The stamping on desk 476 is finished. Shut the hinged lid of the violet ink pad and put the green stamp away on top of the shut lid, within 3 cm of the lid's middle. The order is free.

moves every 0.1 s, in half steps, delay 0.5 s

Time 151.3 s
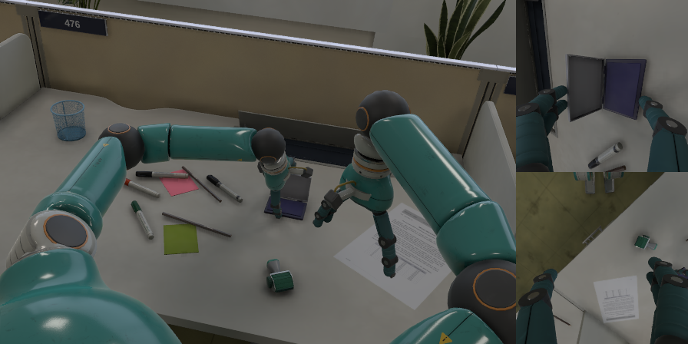C535 R552645409500600500437500578126t500425646i512574647m488574647e570600338 L531696508523585548479553417104t500564648i512443647m488441648e443646472

L502506508485500505500t500504499i500491500m500492499
L502504504489500503500
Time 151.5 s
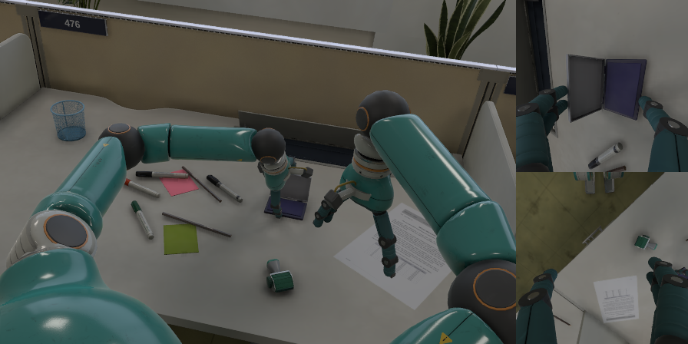C535 R552645409500600500437500578126t500425646i512574647m488574647e570600338 L531696508523584548480553418103t500563647i512444647m488442647e443646472

L502502501t500502499
Lm500499500
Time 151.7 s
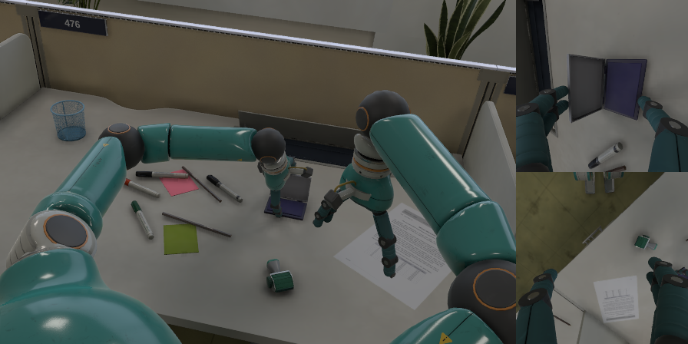C535 R552645409500600500437500578126t500425646i512574647m488574647e570600338 L531696508523585548480552417101t500562647i512445647m488443647e443646472

Lt500500499
Lt500494500i500504500m500505500
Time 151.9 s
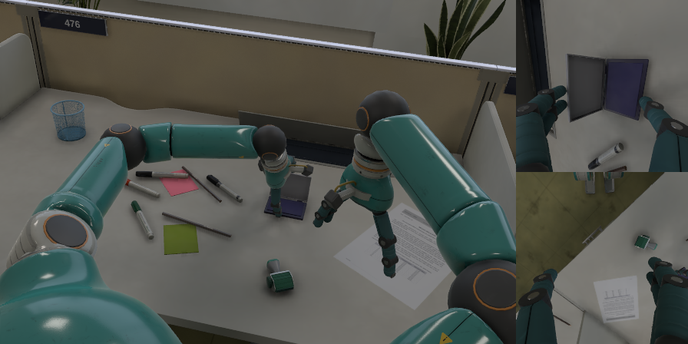C535 R552645409500600500437500578126t500425646i512574647m488574647e570600338 L531696509522587545480549415108t500564646i512439647m488439647e444646472

L499502497499498502500t500487500i500512500m500513500
L498506492497498501500
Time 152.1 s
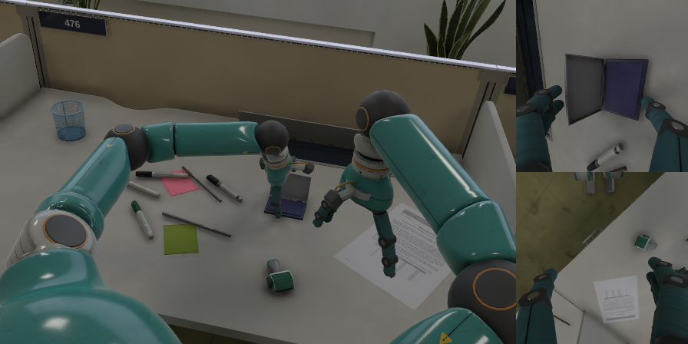C535 R552645409500600500437500578126t500425646i512574647m488574647e570600338 L532697509521589541479545413114t500567646i512435647m488435647e446646471

L497506489t500492500i500511500m500512500
L497506489t500495500i500512500m500513500
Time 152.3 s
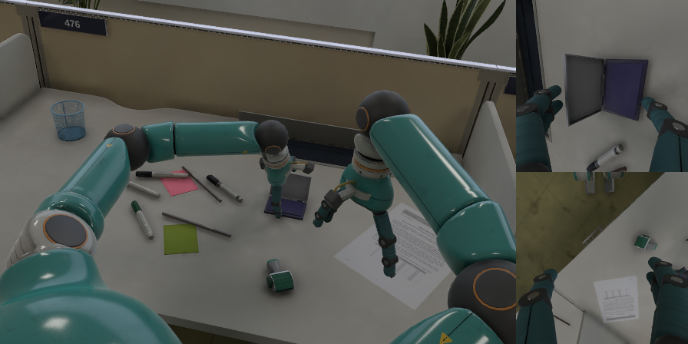C535 R552645409500600500437500578126t500425646i512574647m488574647e570600338 L532697509521589541479545413116t500567645i512434647m488434646e446646471

L499504490t500496500i500512500m500513500
L498504492t500495500i500512500m500512500
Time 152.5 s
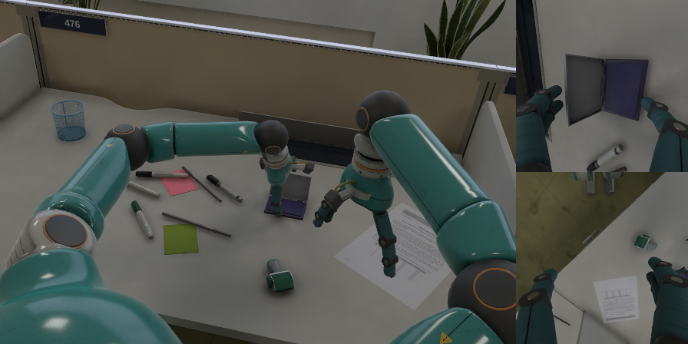C535 R552645409500600500437500578126t500425646i512574647m488574647e570600338 L532697509521589541479545413110t500564645i512437647m488437647e446646471

L496506491t500493500i500512500m500512500
L496506491t500491500i500510500m500505500
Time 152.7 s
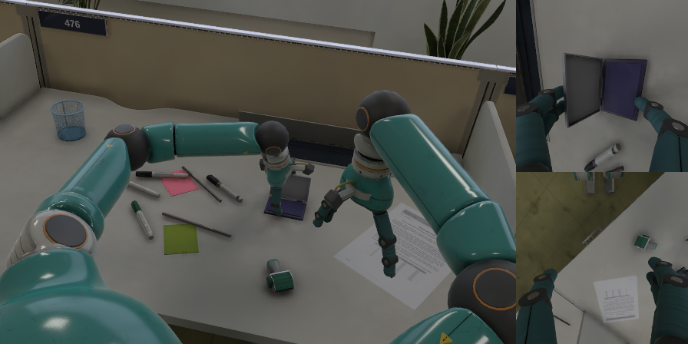C535 R552645409500600500437500578126t500425646i512574647m488574647e570600338 L531698508520589540480544412093t500555645i512445647m488445646e446646471

L499504490502500501500t500491500i500505500m500505500
L499504490t500491500i500504500m500503500
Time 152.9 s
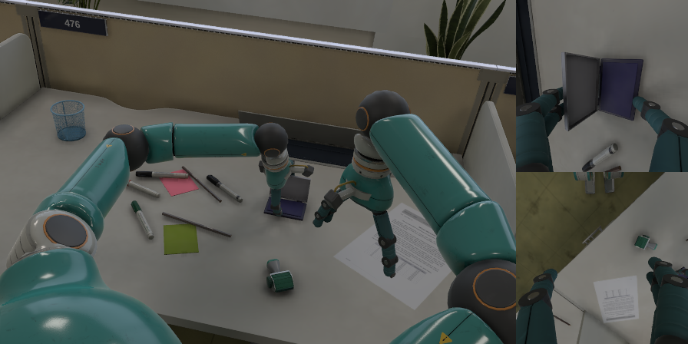C535 R552645409500600500437500578126t500425646i512574647m488574647e570600338 L531698507520589540480544412084t500553645i512451647m488453646e445646472

L499504490t500499500m500502500
L496504491t500494500i500507499m500507499
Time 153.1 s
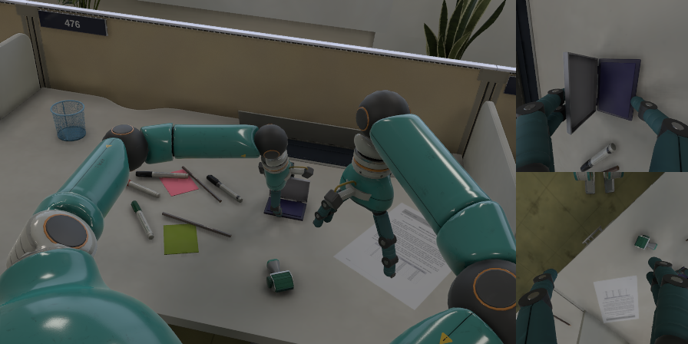C535 R552645409500600500437500578126t500425646i512574647m488574647e570600338 L531699506520589540480544412074t500550645i512458647m488459646e445646472

L498504492501500498500t500489498i500510498m500511498
L498504492t500495500i500499500m500500501
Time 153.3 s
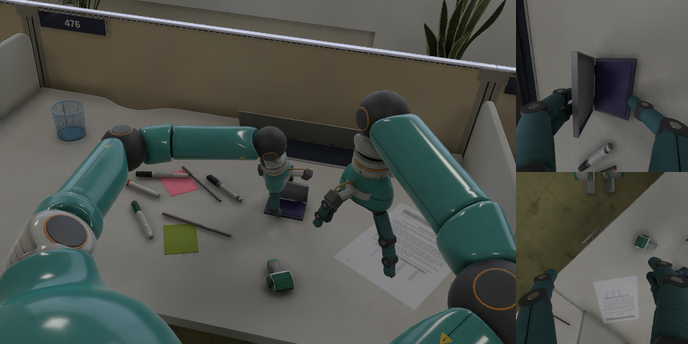C535 R552645409500600500437500578126t500425646i512574647m488574647e570600338 L530699505520589540480544412064t500545645i512464647m488464646e444646472

Lt500497500i500499500m500499500
Lt500502501i500495501m500495501
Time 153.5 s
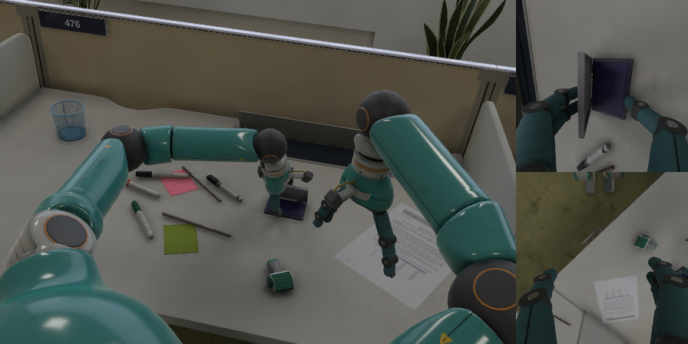C535 R552645409500600500437500578126t500425646i512574647m488574647e570600338 L530700504520589541479544413057t500540645i512466647m488465646e444647472

hold
hold
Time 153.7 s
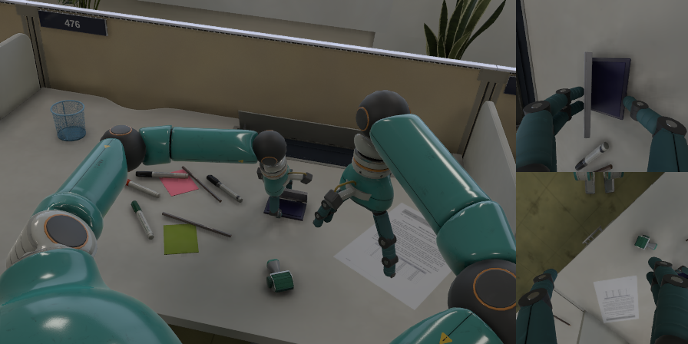C535 R552645409500600500437500578126t500425646i512574647m488574647e570600338 L530700503520589541480544413052t500538645i512469646m488468646e444647472

hold
Li500499500m500499500
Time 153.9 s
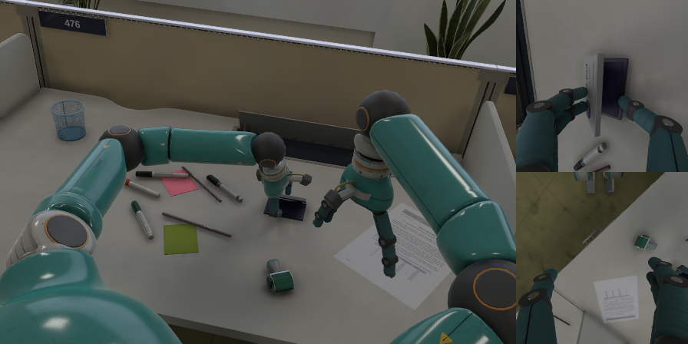C535 R552645409500600500437500578126t500425646i512574647m488574647e570600338 L530700502521589541480545413045t500533645i512471646m488471646e443647472

L499496497497500501500i500501500m500501500
L497484489489498503500t500496500i500504500m500504500
L497472482482498506500t500491499i500507499m500507499
L496470476478498505500t500499500i500501500m500501500
L495478474474500505500t500501500m500499500
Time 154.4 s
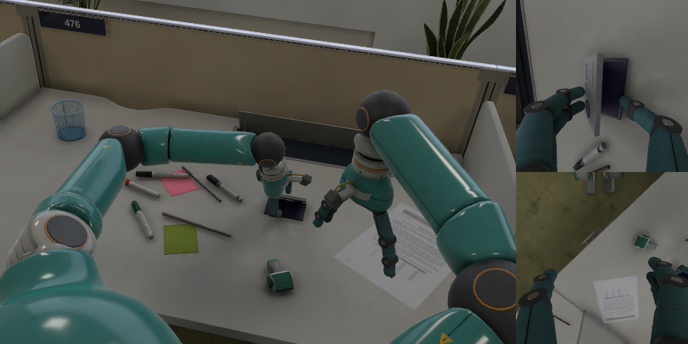C535 R552645409500600500437500578126t500425646i512574647m488574647e570600338 L530700502521589541480545413049t500534645i512468647m488468647e443647472

L496496476471500506500i500498501
L496510479473500507500i500499500m500499500
